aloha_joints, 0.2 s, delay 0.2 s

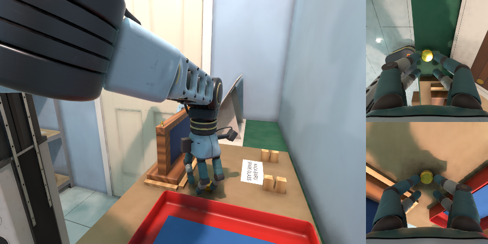R joints 73 38 -97 98 -106 75 -47, 452 -135 45, 0 0 -100, 34 -94 0, 25, tips 18 -20 131, 19 21 131, -19 21 131, -19 -21 131. L joints 59 59 -83 102 -110 74 23, 441 268 28, 0 0 -100, 93 -38 0, 25, tips 19 20 131, 19 -21 131, -19 -21 131, -19 20 131. Torso joints 755. Base. Camera 387 -546 328, 4 95 -29, 100 -5 -1
[1.026, 1.021, -1.444, 1.781, -1.926, 1.300, 0.405, 0.22, 0.019, 0.020, 0.131, 0.019, -0.021, 0.131, -0.019, -0.021, 0.131, -0.019, 0.020, 0.131, 1.281, 0.663, -1.696, 1.712, -1.853, 1.305, -0.817, 0.22, 0.018, -0.020, 0.131, 0.019, 0.021, 0.131, -0.019, 0.021, 0.131, -0.019, -0.021, 0.131, 0.755, 0.000, 0.000, 0.000]

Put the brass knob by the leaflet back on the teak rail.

[1.013, 1.010, -1.450, 1.761, -1.938, 1.281, 0.403, 0.21, 0.018, 0.020, 0.131, 0.019, -0.021, 0.131, -0.019, -0.013, 0.131, -0.019, 0.013, 0.131, 1.266, 0.656, -1.703, 1.693, -1.865, 1.287, -0.822, 0.20, 0.018, -0.021, 0.131, 0.019, 0.018, 0.131, -0.019, 0.014, 0.131, -0.019, -0.013, 0.131, 0.755, 0.000, 0.000, 0.000]
